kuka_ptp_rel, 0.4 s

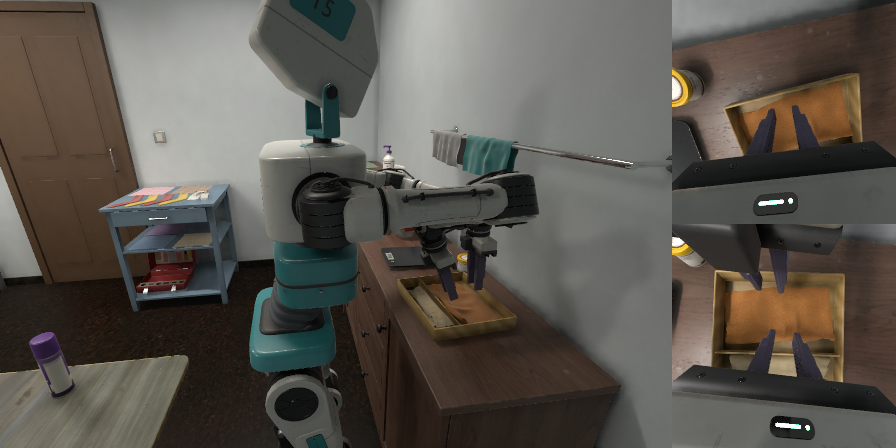R joints 93 4 -115 103 -116 69 -68, 440 32 66, 38 3 -92, -7 -100 -6, 32. L joints 73 16 -82 74 -109 86 54, 539 64 66, 7 -1 -100, -6 -100 1, 31. Torso joints 398. Base. Camera -10 -725 588, 14 93 -35, 99 -15 -2

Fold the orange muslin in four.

R: PTP_REL {A1 -0.17, A2 -2.98, A3 -0.67, A4 -3.42, A5 1.06, A6 -0.55, A7 -6.55}
L: PTP_REL {A1 0.03, A2 -3.71, A3 -0.02, A4 -4.81, A5 -0.11, A6 0.89, A7 4.60}
